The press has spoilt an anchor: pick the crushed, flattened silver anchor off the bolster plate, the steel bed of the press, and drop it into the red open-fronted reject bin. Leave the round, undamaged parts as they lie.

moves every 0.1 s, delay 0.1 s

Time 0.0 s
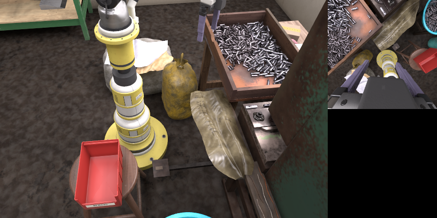C551 R537627437500600500438500422080e483518455

hold
R503502498500499500500
R508506494500498500491
R515513488500495500500
R522519483500492500482
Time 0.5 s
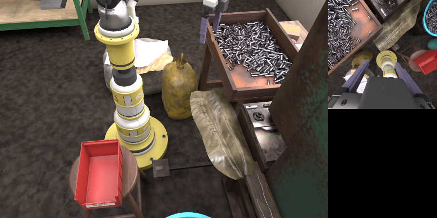C551 R539629436500600500440500420072e485519454

R527523479500488500500
R531526476500485500490
R532527475500483499500
R531525476500482499489
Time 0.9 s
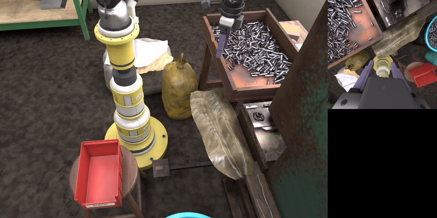C551 R552640426499600501457500410050e499528447

R530524477499482499500
R529525477499482499489
R529526478500483500500
R531528479500483500497
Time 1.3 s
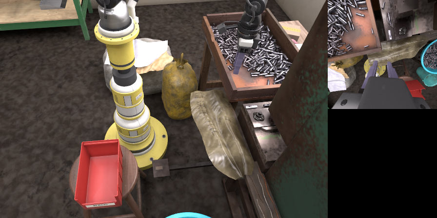C551 R565651415500600500483500401028e512540439

R532532480499483499500
R531536483499485499500
R528535488500489499500
R523533493500494499500
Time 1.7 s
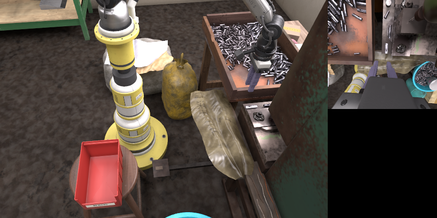C551 R579666407499600500507500400025e524558432

R518526496499497499500
R512518499
R507510500
R502505501
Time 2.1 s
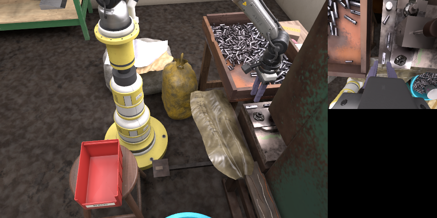C551 R586676406500600500512500401025e531571430

R500502501
R500501500
hold
hold
hold
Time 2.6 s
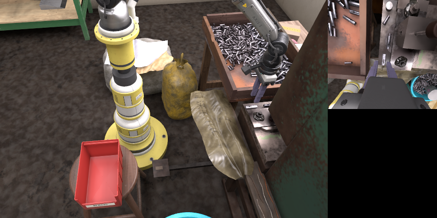C551 R586677406500600500511500401025e531572430

R498511500500499500500
R497521499500498500500
R497521499
R499515500500499500500
R500511499
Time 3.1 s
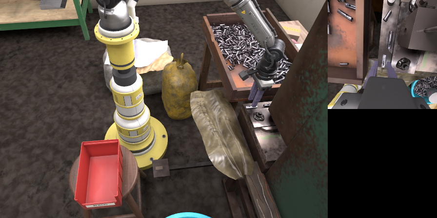C551 R585684405500600500513500401025e532577429

R501509498
R501507498
R500506499
R500505500
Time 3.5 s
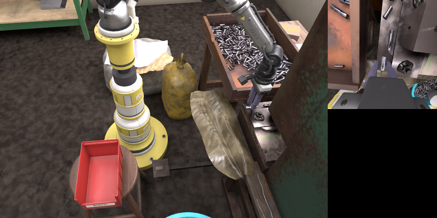C551 R585688405500600500514500401025e533580429

R500504500
hold
hold
R500502500500500500475
hold
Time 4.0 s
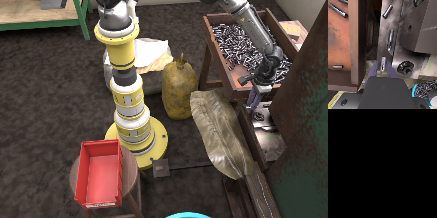C551 R585689405500600500514500401025e533581429

R500501500
hold
hold
R499495501
R499488501
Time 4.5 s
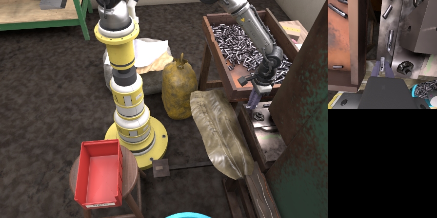C551 R585689405500600500514500401014e533581429

R501478500
R500472500
R500475500
R500482500
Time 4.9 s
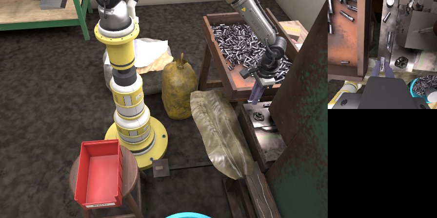C551 R585679405500600500514500401014e531574429

R500490500
hold
hold
R494501497
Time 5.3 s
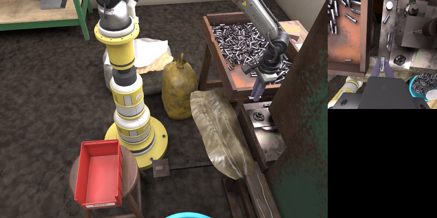C551 R585675405500600500514500401014e530571430

R485503494
R474505490
R463507487
R457508485
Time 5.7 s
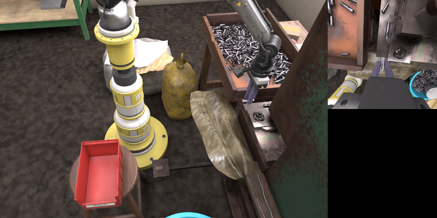C551 R576677402500600500514500401014e528568428

R453509484
R451509483
R451509482
R451509482
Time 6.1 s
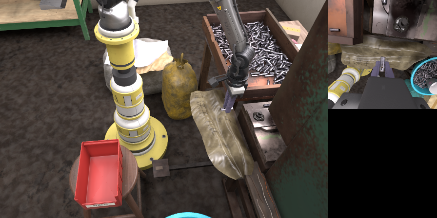C551 R555681394500600500514500401014e518562421

R451509483
R451509483
R451509483
R452509483
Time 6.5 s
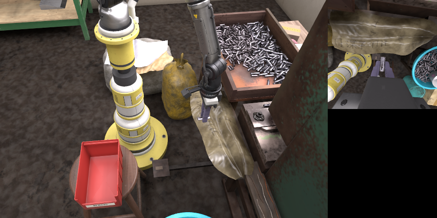C551 R533685387500600500514500401014e508559413

R452509483
R451509483
R451510483
R452509482
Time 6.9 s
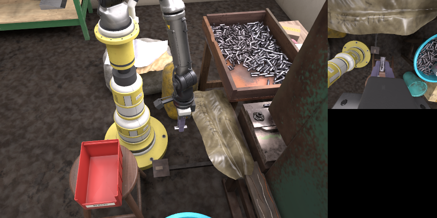C551 R511689379500600500514500401014e496559404

R451509482
R451509483
R451509483
R451509483
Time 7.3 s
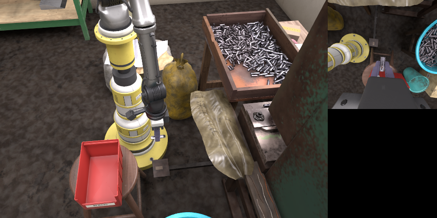C551 R489693372500600500514500401014e482562396

R452510483
R452509483
R451509483
R451510483
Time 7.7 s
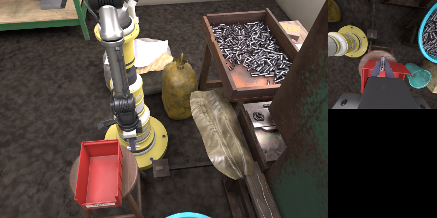C551 R468697364500600500514500401014e466566389

R453513482
R455519483
R459527486
R467536488
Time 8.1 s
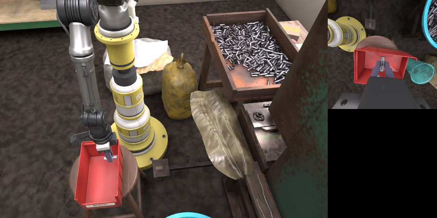C551 R447705357501600501514500401014e450573385

R474542490
R484546494
R492547497
R497542499
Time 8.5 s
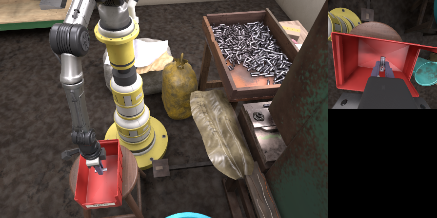C551 R437724353500600501514501401014e441591380

R500533499
R501523500
R501515500
R500507500
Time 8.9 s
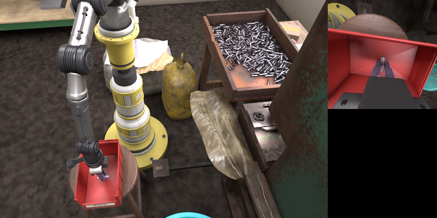C551 R437737353500600500514500401014e440606379

hold
R500500500
hold
R500500500500500500526
hold
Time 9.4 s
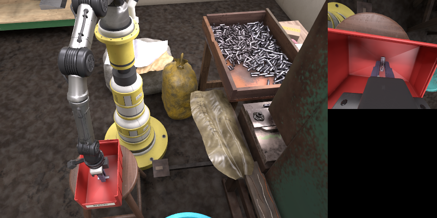C551 R437739353500600500514500401014e440608379

hold
hold
R500499500
R500494500
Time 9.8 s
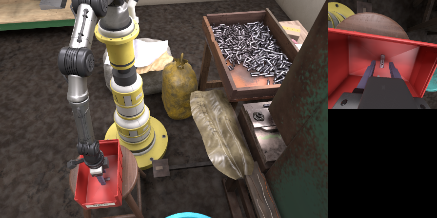C551 R436739353500600500514500401040e440608379

R500487500
R500477500
R500468501500500500520
R500460500
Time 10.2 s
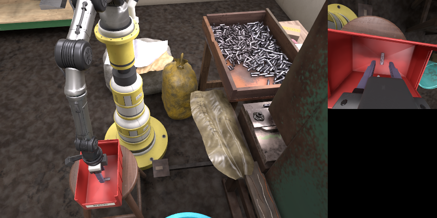C551 R436731353500600500514500401040e440602380

R500456500501500500535
R500456500
R501459500500500500507
R501465500
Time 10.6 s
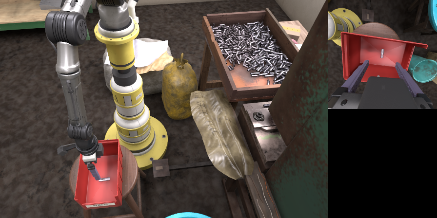C551 R436711353500600500514500401080e441584382

R500473501
R500481500
R500488500
R500494500
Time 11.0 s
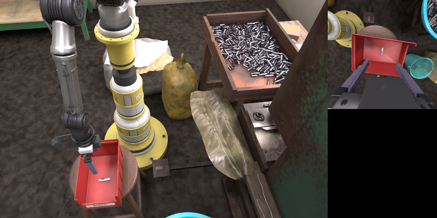C551 R437700353500600499514499401080e441573385

hold
hold
hold
hold
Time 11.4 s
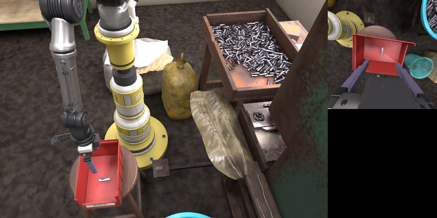C551 R437699353500600500514500401080e441571385

hold
hold
hold
hold
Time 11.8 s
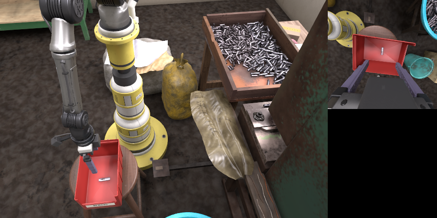C551 R437700353500600500514500401080e441571385

hold
hold
hold
hold
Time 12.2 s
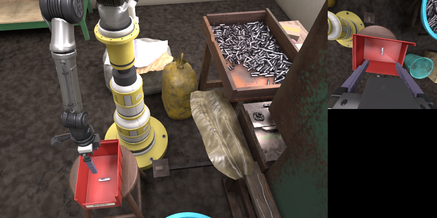C551 R437700353500600500514500401080e441571385

done
